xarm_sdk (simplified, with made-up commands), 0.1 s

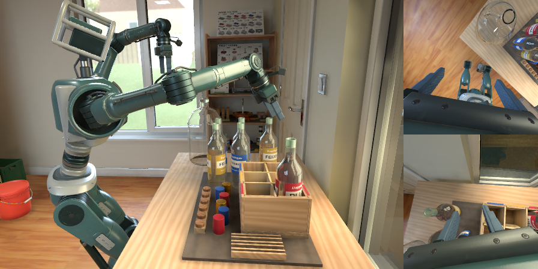R 649 -371 309, 49 -9 -87, -19 -98 0, 50. L 388 151 460, 0 0 -100, 0 -100 0, 110. Base. Camera 30 -1167 509, 36 89 -26, 92 -38 -3
right.set_servo_cartesian([649.3, -371.2, 309.1, 180.0, -30.1, -10.8])
right.set_gripper_position(388)
left.set_servo_cartesian([388.2, 151.4, 459.7, -180.0, -0.1, 0.0])
left.set_gripper_position(850)
base.move(0.0, 0.0, 0.0)

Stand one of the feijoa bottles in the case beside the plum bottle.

right.set_servo_cartesian([675.6, -321.5, 304.9, 179.9, -30.4, -7.8])
left.set_servo_cartesian([388.1, 151.4, 459.8, -180.0, -0.1, 0.0])
base.move(0.1, 0.0, 0.0)
